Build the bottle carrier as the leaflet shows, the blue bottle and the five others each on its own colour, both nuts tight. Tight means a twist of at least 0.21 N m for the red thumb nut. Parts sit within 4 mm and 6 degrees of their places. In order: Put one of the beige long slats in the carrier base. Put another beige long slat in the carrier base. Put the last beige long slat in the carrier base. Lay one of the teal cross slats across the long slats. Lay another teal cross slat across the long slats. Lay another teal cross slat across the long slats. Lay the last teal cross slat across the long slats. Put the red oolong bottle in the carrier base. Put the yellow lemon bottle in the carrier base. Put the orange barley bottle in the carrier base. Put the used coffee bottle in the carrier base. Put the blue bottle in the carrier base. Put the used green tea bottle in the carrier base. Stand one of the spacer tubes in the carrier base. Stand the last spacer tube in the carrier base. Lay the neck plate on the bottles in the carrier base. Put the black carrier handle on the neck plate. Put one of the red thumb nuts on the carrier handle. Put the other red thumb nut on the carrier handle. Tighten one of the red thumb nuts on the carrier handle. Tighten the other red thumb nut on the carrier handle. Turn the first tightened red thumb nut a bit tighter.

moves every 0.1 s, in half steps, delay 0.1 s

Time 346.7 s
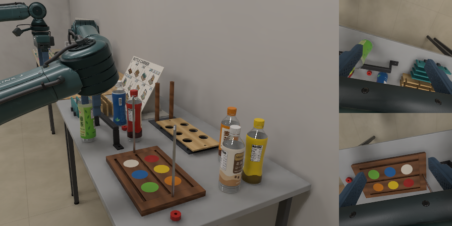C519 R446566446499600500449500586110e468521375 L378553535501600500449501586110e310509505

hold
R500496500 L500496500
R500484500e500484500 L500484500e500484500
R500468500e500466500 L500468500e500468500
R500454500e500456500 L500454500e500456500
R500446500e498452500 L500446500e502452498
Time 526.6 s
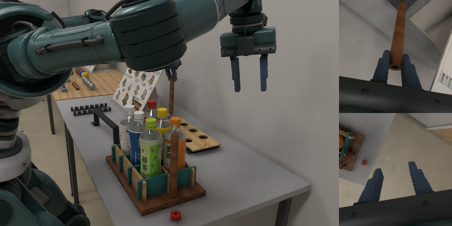C519 R550538404516599502592485463046e496504346 L511572590525590537416501554020e426507555

L500480500e497484496
hold
hold
hold
L496484487500506500500
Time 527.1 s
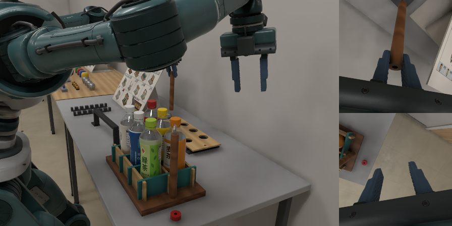C519 R550538404516599501592485463046e496504346 L511570590524590537416501554020e426505554

L491468469500514500500
L483452444500524500500
L475446421500534500500
L467440402500542500500
L464438393498548500500
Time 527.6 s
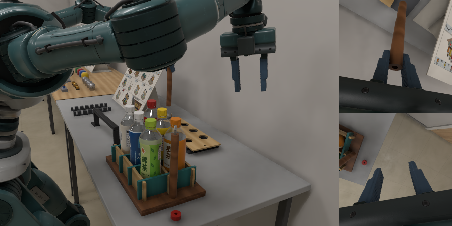C519 R550538404516599502592485463046e496504346 L506558574533589531431500573020e414495559

L465440386498550500500
L464442384498550500500e450468506
L462442383498550502500
L462440383500550502500
L460442383500550500500
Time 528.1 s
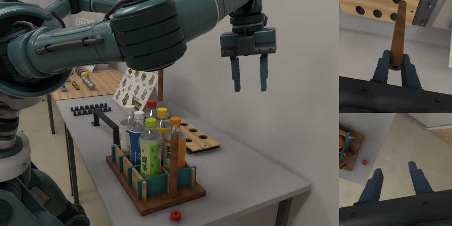C519 R550538404516599502592485463046e496504346 L496543545543589514470500595020e401487561

L460442383498550500500
L460440383498552500500
L460440383498552502500e492474489
L460442383500550502500e500472486
L460442381500550500500e505472483
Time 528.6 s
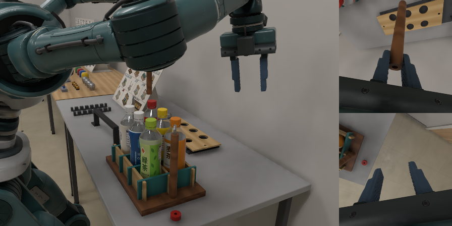C519 R550538404516599501592485463046e496504346 L485528515544590494514499599020e397482559

L460444383498550500500e511476484
L459450389498550500500e517476481
L464464405498542500500
L471480424498534500500
L484504454498520500500
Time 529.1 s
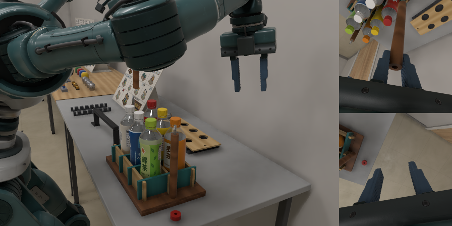C519 R550538404517599502592485463046e496504346 L475517489538590478551499586020e401477555

L494520479
L499518496500502500500
L500508500
hold
hold
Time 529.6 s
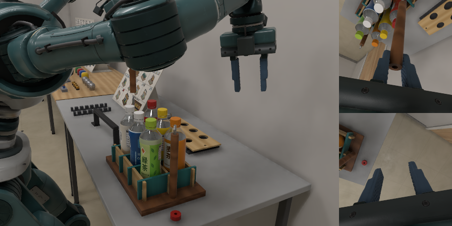C519 R550538404516599502592485463046e496504346 L474520487537590476554499584020e402477555

L502510500
L502518498
L500522498
L500518500
L500512502
hold
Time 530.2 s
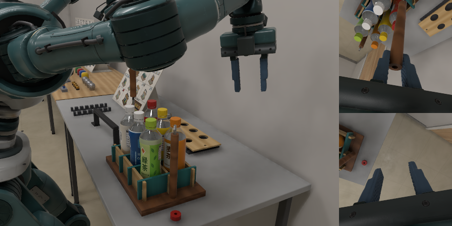C519 R550538404516599502592485463046e496504346 L474525487537590476554500584020e403479555

L500500500
hold
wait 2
L500520500
L500542500e503508504
L500566500e507514507
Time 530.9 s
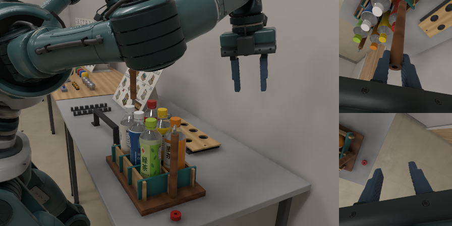C519 R550538404516599502592485463046e496504346 L474529487537590476554500584020e403480556

L500576500e512520508
L498584500e515526508
L498586500e517526507
L500586500e521528507
L500586500e525528504
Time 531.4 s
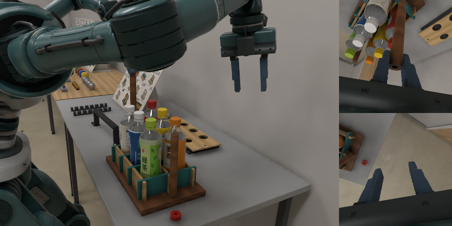C519 R550538404517599502592485463046e496504346 L474550487537590476554500584020e408486558

L500586500e525532504
L498584500e527534502
L498580500e527536502
L500574500e527536502
L500558502e520530501
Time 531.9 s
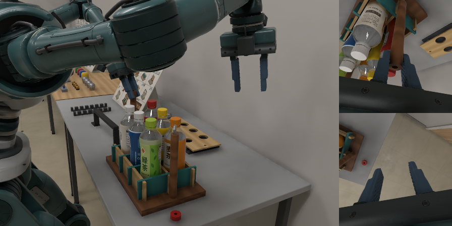C519 R550538404517599502592485463046e496504346 L474572486537590476554500584020e415495558

L500540500e514522500
L500528500e508516501
L500524500e506514501
hold
L498504500
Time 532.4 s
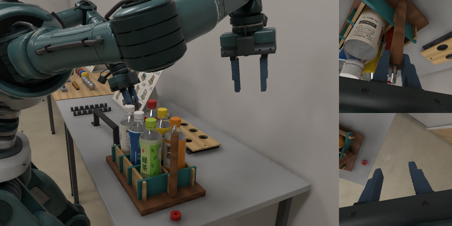C519 R550538404516599502592485463046e496504346 L474579486538589476554500584020e417499558

hold
L500504500
R501500504 L500504500500500502516
R499496518502504502500
R498492539504508501500 L500498500
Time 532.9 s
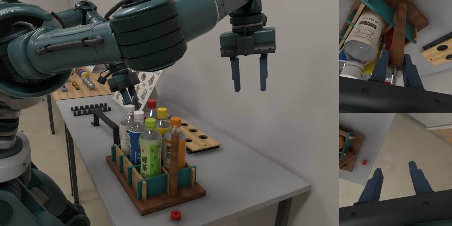C519 R550538405516599502591486462046e497504347 L474579486537590476554500584033e418500558

R495500568509514503500 L500476502
R493514594512520502460 L500452502
R493524615514524502460 L502424502
R493530625516526501460 L503404506500498500500
R493534629516526501465e531498574 L511406529498490500500e454458504
